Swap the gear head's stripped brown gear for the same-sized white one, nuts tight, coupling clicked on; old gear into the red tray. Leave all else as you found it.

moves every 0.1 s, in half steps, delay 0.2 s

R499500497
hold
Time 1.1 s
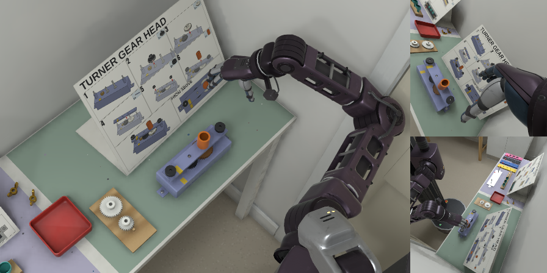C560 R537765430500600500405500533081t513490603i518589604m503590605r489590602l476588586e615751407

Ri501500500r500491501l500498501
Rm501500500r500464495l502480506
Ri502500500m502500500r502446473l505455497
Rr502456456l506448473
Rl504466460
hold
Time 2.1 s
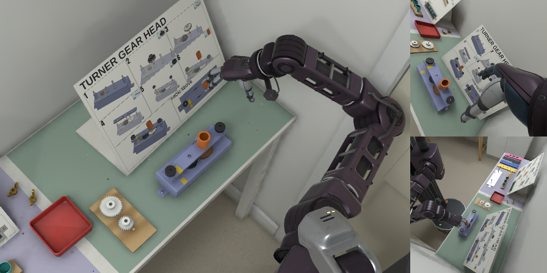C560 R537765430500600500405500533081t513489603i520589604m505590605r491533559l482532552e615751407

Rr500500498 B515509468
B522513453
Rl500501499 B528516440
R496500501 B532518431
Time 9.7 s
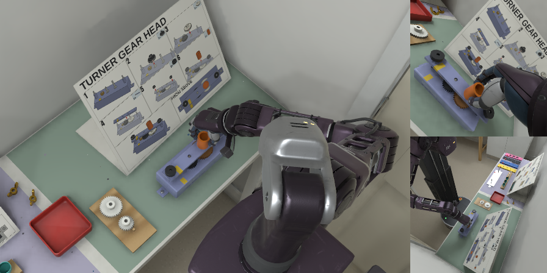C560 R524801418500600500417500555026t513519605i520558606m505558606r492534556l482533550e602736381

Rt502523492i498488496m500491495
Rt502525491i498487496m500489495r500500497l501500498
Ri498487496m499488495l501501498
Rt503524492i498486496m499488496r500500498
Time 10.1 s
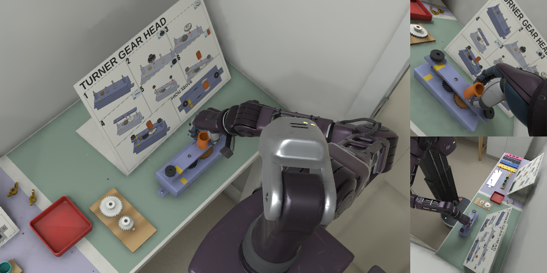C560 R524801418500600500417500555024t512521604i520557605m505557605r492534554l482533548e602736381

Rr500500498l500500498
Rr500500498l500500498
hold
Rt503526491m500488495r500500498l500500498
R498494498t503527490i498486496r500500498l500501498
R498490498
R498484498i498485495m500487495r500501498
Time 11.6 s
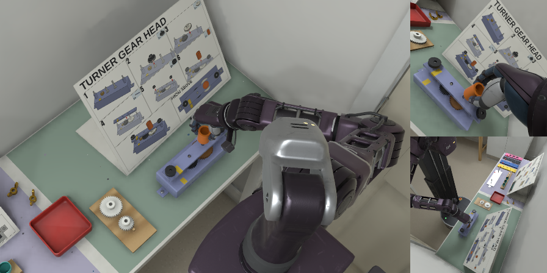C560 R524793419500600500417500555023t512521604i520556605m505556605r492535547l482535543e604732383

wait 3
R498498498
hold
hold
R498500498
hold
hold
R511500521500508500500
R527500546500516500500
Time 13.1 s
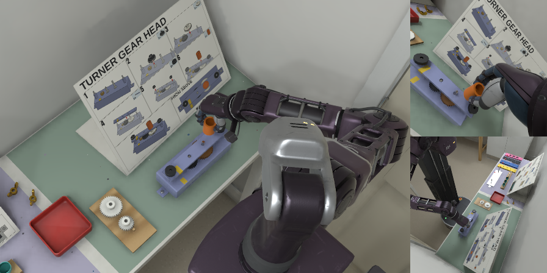C560 R528792426500600500422500562023t512521604i520556605m505556605r492535547l482535543e605730385

R536560566502530500500
R525580549502530500500
R514592527500526498500
R507592512500522498500
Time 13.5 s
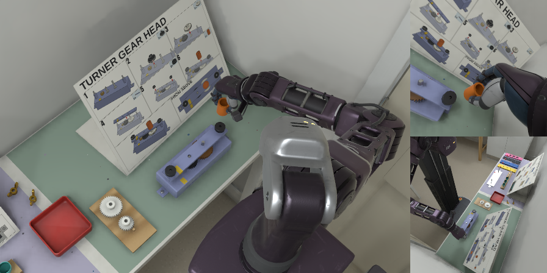C560 R537798442499600500435500576023t512521604i520556605m505556605r492535547l482535543e603732386

R500576502502514500500
R498560496
R498542496
R498530498
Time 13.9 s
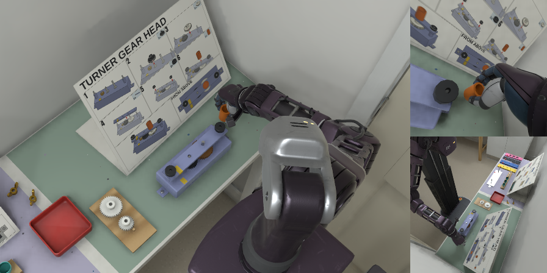C560 R540815446499600499447500585023t512521604i520556605m505556605r492535547l482535543e594742382

R498516498
R498508498t503521493i498489497m500490496r500501500
Rt501507499i499496499m500497499r500501500
R500502498t500499500i500501500m500501500r500499500
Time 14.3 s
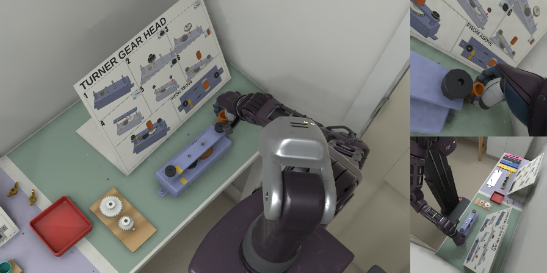C560 R540821446499600500448500585023t512521604i520556605m505556605r492535547l482535543e590745381

Rt499497500i500503500m500503500r500499500
R500500498t500496500i500505500m500505500
Rt500491500i500510500m500511500r500499503l501498502
R498498498t500493500i500508500m500509500l500499502
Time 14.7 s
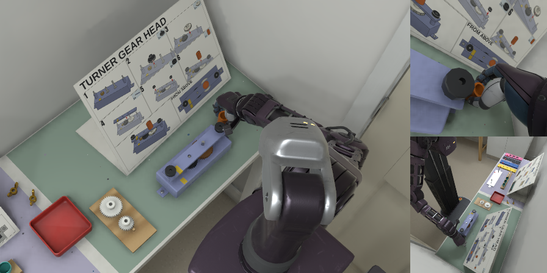C560 R540821446499600500448500585027t513519604i520558606m505558605r492535547l482535543e590746381

Rt500496500i500504500m500505500r500499506l500498505
Rl500499503
hold
R498480498500502500500t500506500i500498500m500498500r500500503l501500503
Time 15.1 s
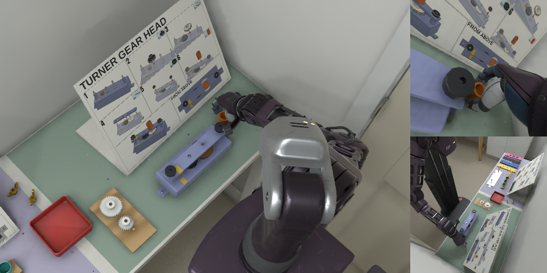C560 R540822446499600500448500585044t513511604i520567606m505567606r492534550l482534545e590746381

R498444498500504500500t501515498i500494499m500494498r500500501l501500501
R498412494500514500500t500506499i500497499m500497499r500500502l500500502
R495396488500526498500t501514497i499491499m500492498r500501499l500500499
R490402469498538498500t499494501i500501500m501501501r500500501l500500501
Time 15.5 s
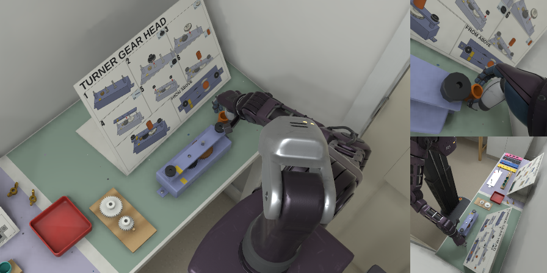C560 R539818446499600500449500586036t513517604i520565605m505565605r492534555l482533549e592745381

R483420443500544500500
R477458425500542500500
R478496427500538500500
R483524445500530500500
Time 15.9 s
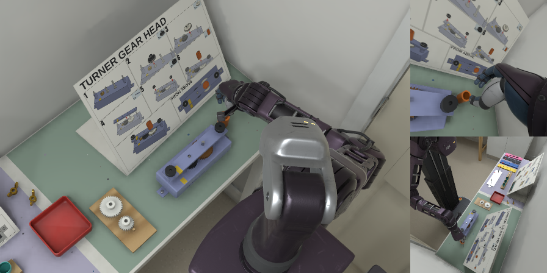C560 R538800440500600500468500595030t513519604i520562605m505563605r492534555l482533549e597745375

R490538469500518500500
R495534488
hold
R498506500
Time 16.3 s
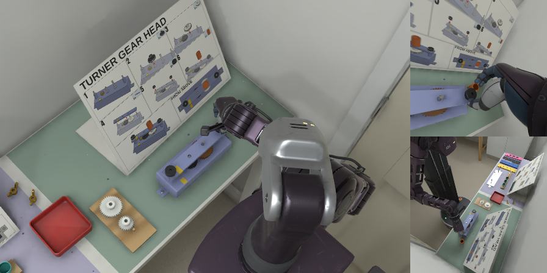C560 R535802430499600501488499599036t512516604i520563605m506564605r492534555l482533550e593753366

hold
hold
R498502498500502500500t501506500i500495500m500494500
R500504498i500489500m500489500
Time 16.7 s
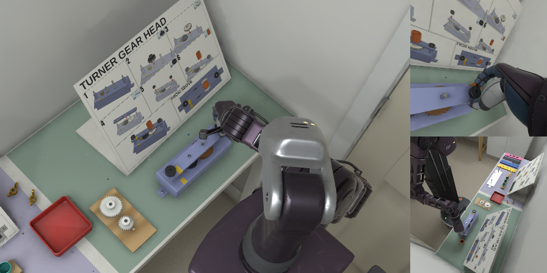C560 R535804430500600500488500599036t512516604i520563605m506564605r492534556l482533550e592753365

hold
Rt500504500i500496500
Rt500504499m499498499
R500500496498496498500t501513496i499496498m499494497r500500498l500500499
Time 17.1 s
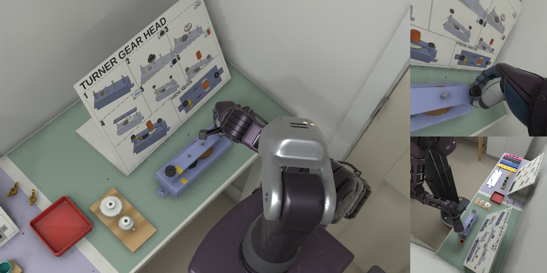C560 R535805430499600500489499599023t513520605i520555605m506556606r492534556l482533550e591754365

R500500496500470498500t502522493i499491497m499490495l500500498
R498500498500438498500t502523493i498489497m499488495r500500497
R498500498500406500500t501522493m500487495l501500498
R498500496500390500500t500516495i499492498m500490497
R498500498500406502500t500506498i500497499m500497499r500500501l500500501
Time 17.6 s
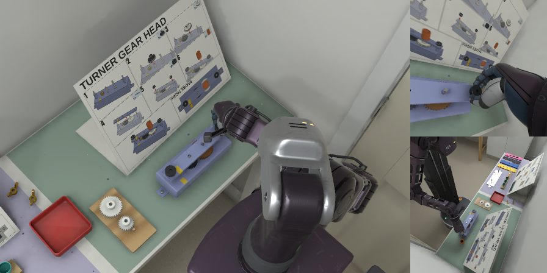C560 R535805429501600500471500596020t514523604i520555605m505556605r492534553l482533548e596750368

R500500500500434502500t501499500i501501500m500501500
R500500500498468500500t501498500i500503500m500503500
R496498494500486500500
R480498473i500502500
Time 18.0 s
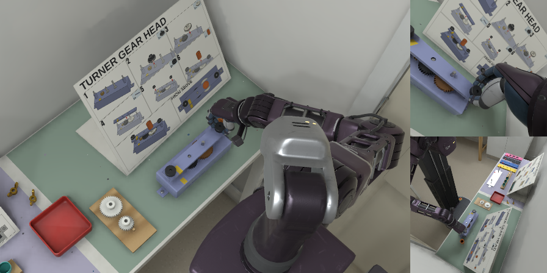C560 R535805429500600500423500563022t514521604i520555605m505556605r492534553l482533548e604732384

R465498456t499500500
R465496480m500501500
R475496522t499499500i500501500r500500501l500500501
R501500556t499499500
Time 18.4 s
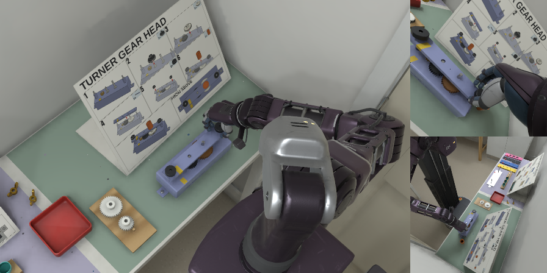C560 R532805425500600500419500558026t514520604i520558605m505559605r492534554l482533549e604732384

R526500565i500501500r500500501
R549498549i500501500
R562498532t491502500
R554498505t483508500
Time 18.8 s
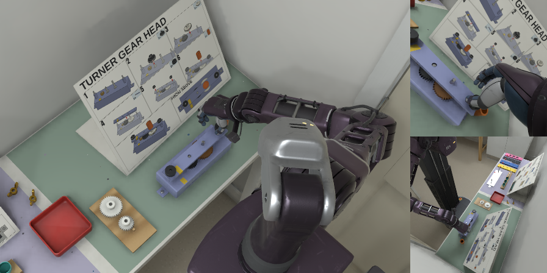C560 R531805431500600499419500559030t523517604i520559605m505560605r492534555l482533549e601731387

R532502468
R500498440t498501500
R476498429t501500500
R452500437
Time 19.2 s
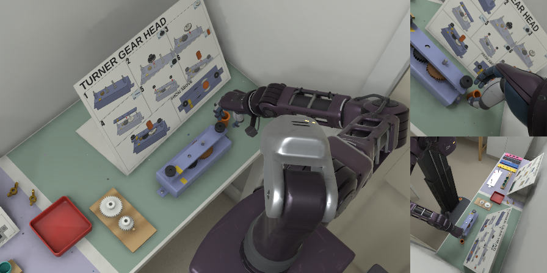C560 R541805434500600500419500559029t511519604i520560605m505560605r492534555l482533550e606725388

R443500451i501487499
R447498483i500492499m501490498
R461498522i500499500m501495499
R487502553m501499500r499500501
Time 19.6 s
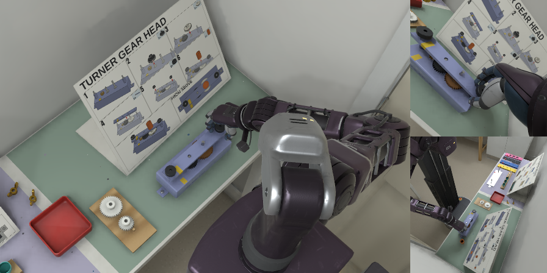C560 R534805424500600500419500559031t512519604i520561605m505564606r492534555l482533550e606732382

R512502565
R538498558m500501500
R555496545
R559498520t487505500
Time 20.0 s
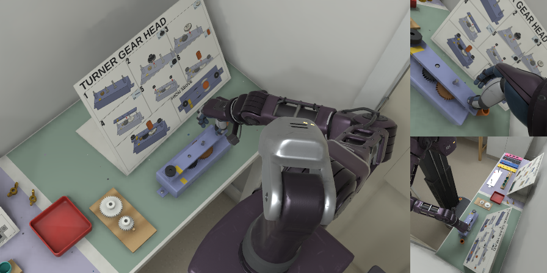C560 R530805430500600499419500558030t519517605i520560605m506560605r491533555l482533550e601732386

R546500491t489510499
R517502453t496503499
R490496432t499501500
R464496432t501499500
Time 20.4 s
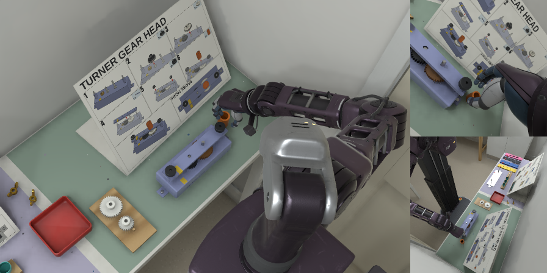C560 R540805435500600500419500559029t513518605i520560605m505560605r491533556l482533550e605725389

R446500439
R444502463i501487499m501494499
R450498499i500496499m501490498
R472498538i500499500m500497499
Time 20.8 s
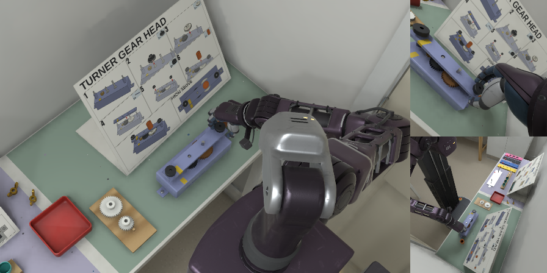C560 R535804425500600500419500559034t513519604i520563606m504568606r491533556l482533550e607730382

R496500560i500501500
R524500563m500501500
R543498551i500501500m500501501
R558498533t491504500
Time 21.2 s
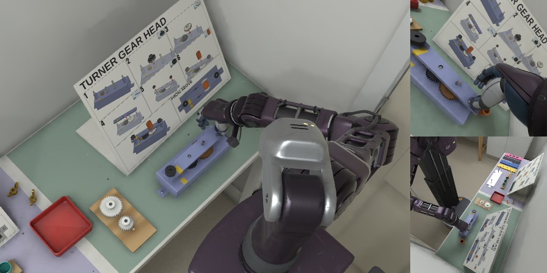C560 R530804429500600500419500559029t515518604i520559605m505559605r491533556l482533550e601733385

R557498511t487509500
R534502472t492507499
R507500443t497502500
R478498431t499500500
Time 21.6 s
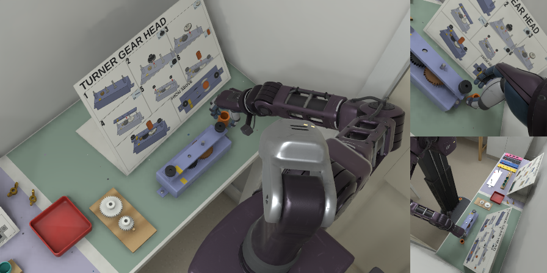C560 R539804435500600500419500559031t515517605i520560605m505560606r491533556l482533550e604726389

R456500433
R443500449i501488499
R444500475i500490499m501491498
R459498518i500498500m501494498
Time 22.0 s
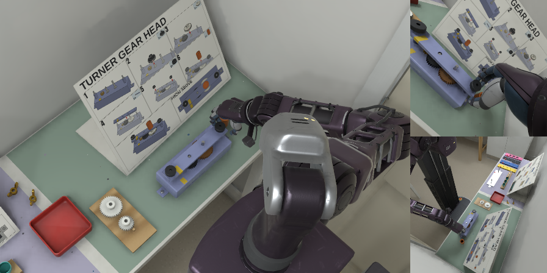C560 R537804427500600501419499559036t512519604i520567606m504568607r491533556l482533550e607729383

R481500549m500499499
R510502564i500502500
R532500560i500501500
R553498545
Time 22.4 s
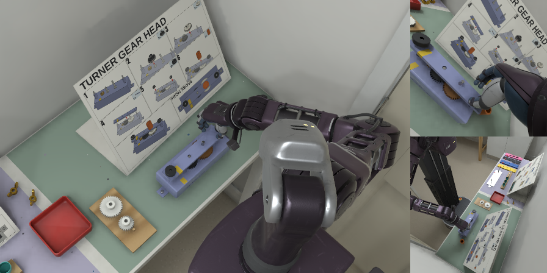C560 R529804427500600500419500559028t512519604i520559605m505559605r491533556l482533550e602734384

R560496530t487506500
R541498516t488512499
Rt497504499
R498498496t500501500
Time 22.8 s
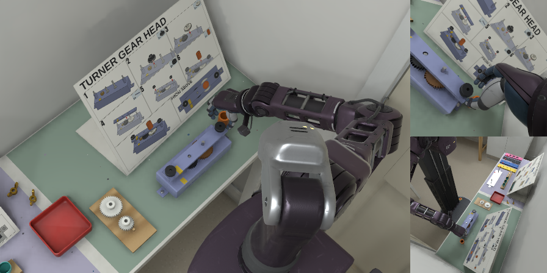C560 R538804435500600500419500559032t514516605i520560605m505560605r491533556l482533550e603727389

Rt502499500
hold
R503500488
R510500469
